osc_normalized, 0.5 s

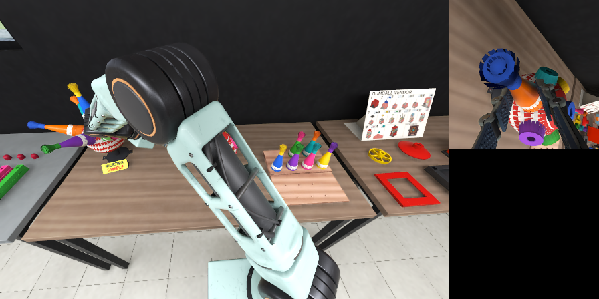R 518 274 214, 51 -54 -67, 50 -45 75, 42. Base. Camera 0 131 661, 70 -5 -71, -7 -100 0

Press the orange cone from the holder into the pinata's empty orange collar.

[-0.005, -0.042, -0.026, 0.000, 0.000, 0.000, 0.44, 0.000, 0.000, -0.001]
